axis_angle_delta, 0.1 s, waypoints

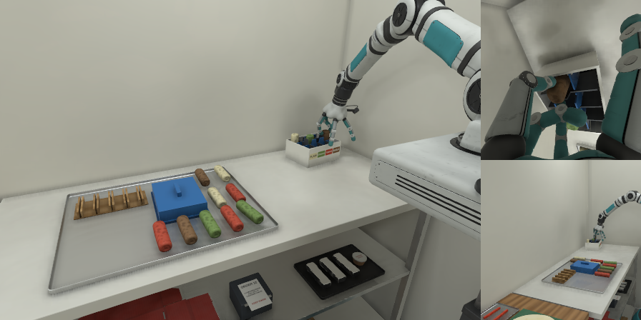R 772 -198 975, 30 3 -95, -38 92 -9, 96, tips 0 -27 147, 111 -36 130, 69 95 129, -14 20 146, 20 6 93. Base. Camera -224 679 1375, 84 -38 -39, -41 -91 0

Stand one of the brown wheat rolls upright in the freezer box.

position: 0.0 0.0 0.0; gripper: 10.9; thumb: 0.0 -1.0 -0.1; index: 0.0 0.0 0.0; middle: 0.0 -0.1 0.1; ring: -0.7 0.8 0.0; little: 0.0 0.0 0.0
base: 0.0 0.1 0.0
